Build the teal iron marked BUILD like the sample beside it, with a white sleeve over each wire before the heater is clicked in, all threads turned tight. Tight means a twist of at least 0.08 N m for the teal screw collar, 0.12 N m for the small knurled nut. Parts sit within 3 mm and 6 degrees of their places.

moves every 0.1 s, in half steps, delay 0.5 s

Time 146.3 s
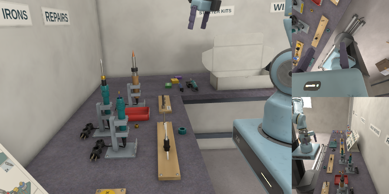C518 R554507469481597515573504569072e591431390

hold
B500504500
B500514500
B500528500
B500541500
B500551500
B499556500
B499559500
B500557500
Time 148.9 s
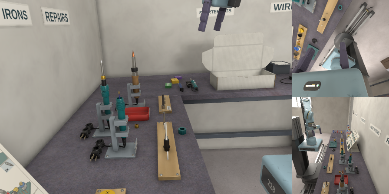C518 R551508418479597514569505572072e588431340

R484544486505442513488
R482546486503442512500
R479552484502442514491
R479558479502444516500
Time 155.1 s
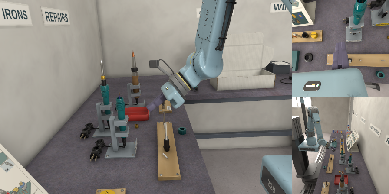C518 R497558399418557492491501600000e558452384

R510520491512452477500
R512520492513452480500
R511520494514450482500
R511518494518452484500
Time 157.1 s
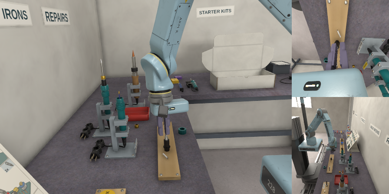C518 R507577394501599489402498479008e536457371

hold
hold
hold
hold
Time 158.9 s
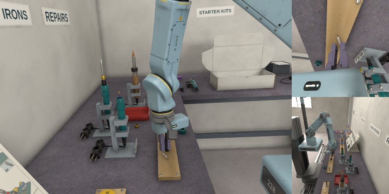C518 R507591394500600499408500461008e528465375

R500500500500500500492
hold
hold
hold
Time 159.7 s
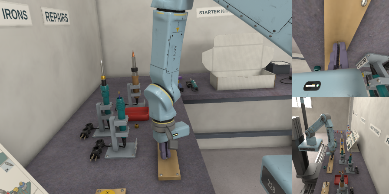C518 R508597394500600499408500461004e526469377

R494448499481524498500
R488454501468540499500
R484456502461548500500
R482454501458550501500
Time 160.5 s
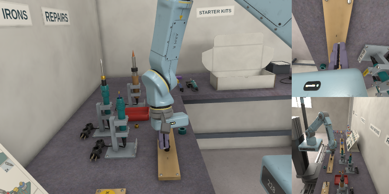C518 R506587394500599486402497479003e533463378

R478450505461552518500e557496539
R477450507464552521500
R478450510467550525500
R479450513468550527500
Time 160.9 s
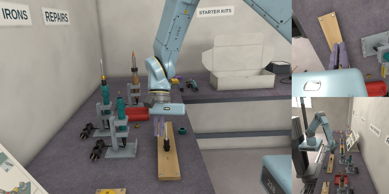C518 R503577395488590459402495518003e541463386

R479450513471552531500
R477450512475552532500
R478450514477550536500
R480448515481550538500
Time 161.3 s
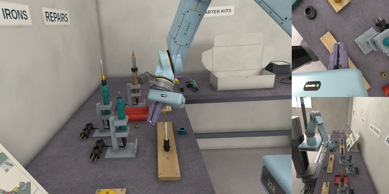C518 R498566396460573445416496555003e552462393

R481448518485552539500
R480448520489552539500
R473452527489550539500
R465458535490546537500
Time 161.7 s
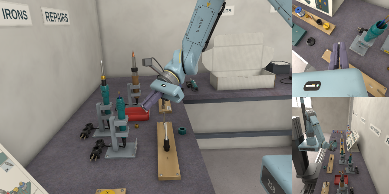C518 R494556398431552450440495580003e563460397

R448474543493532525500
R441492544498516510500
R451512531
R476524515
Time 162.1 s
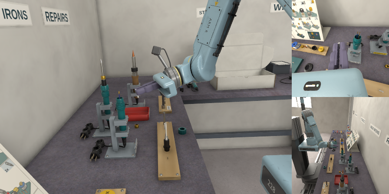C518 R489543402404519481480496598003e569459399

R490518507500500500500
hold
hold
hold
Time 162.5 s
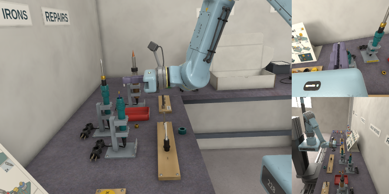C518 R478537410400500505505500600003e564464402

hold
hold
hold
R501502498
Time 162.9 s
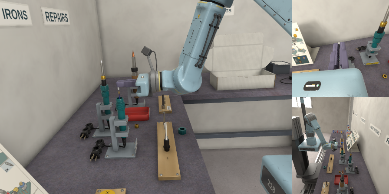C518 R475540413400500506506500600003e561467404

R502504496499498502500e507510510
R502506496
R503508499
R501508498
R500510500
R500510500
R500510500
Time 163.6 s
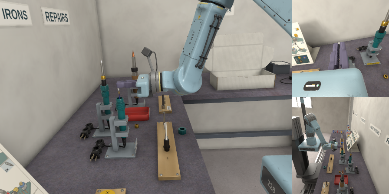C518 R475541412400500505505500600003e561468404

R500508500
hold
R500500500502500501510
R500500500502500501507
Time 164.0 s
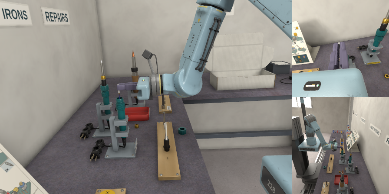C518 R475543412400499504504500600003e561470406

hold
hold
hold
hold
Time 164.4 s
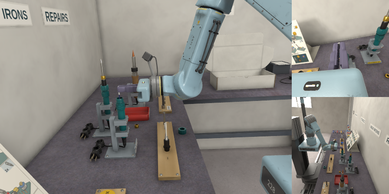C518 R475544412400499504504500600003e561471407

R517496501
R538492504498500499500
R560500512498502495500
R572514519499504488503
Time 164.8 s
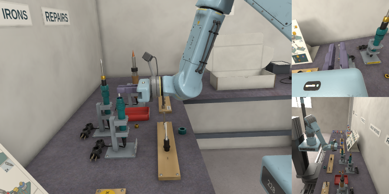C518 R475544412400499504504500600013e561471407

R578538532498506479500e541490505
R574562544497510472500e533500510
R573574552497512468500
R573572552497510468500
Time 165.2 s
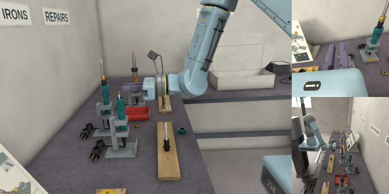C518 R481543413400500505505500600013e564470407

R574572555495510467500
R575574553493512466500
R573572552493512466500
R569572551492512468500
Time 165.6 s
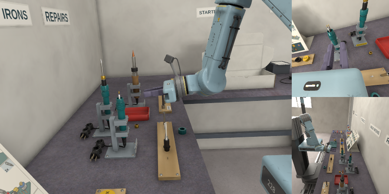C518 R497553421402517511511500599016e572468408

R542570547494510473500e495526520
R511568540496506480500
R483552528498504490500
R469534515500502496500
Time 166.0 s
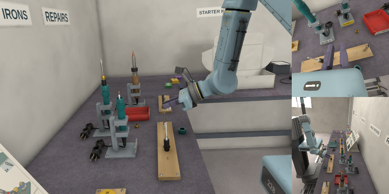C518 R513569433410540517519500598016e574470410

R478516505
hold
hold
hold
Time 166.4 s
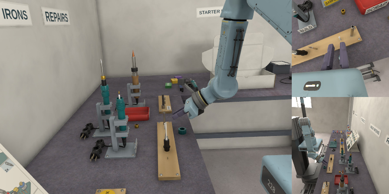C518 R520584442419556520524500597016e573476414

hold
hold
hold
R487510501
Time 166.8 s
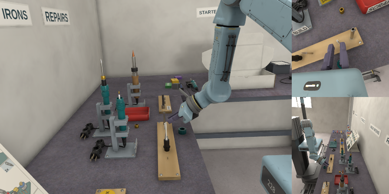C518 R516587444420556521525500597016e569480416

R474518499
R470520500
R477516498
R487508499
R496502500
hold
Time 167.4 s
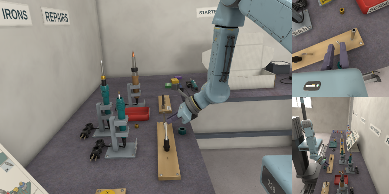C518 R514588443420556521525500597016e568481416

R500500500500500500484
hold
hold
hold
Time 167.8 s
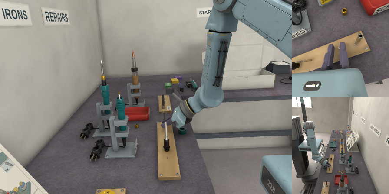C518 R510591443420556521525500597016e564484417

hold
hold
hold
hold
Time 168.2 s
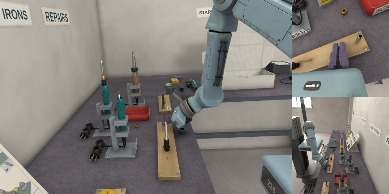C518 R510591443420556521525500597004e564484417

R500480500
R498456499
R487434490500496500500
R474422480498494499500e506436457
R465416471500492500500
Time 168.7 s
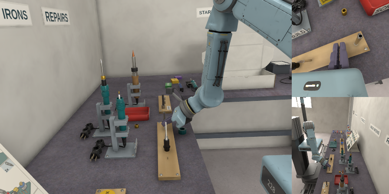C518 R510591443420556521525500597004e564484417

R460416467500490500500
R454414466500488500500
R456414465500488500500
R456414465500488500500
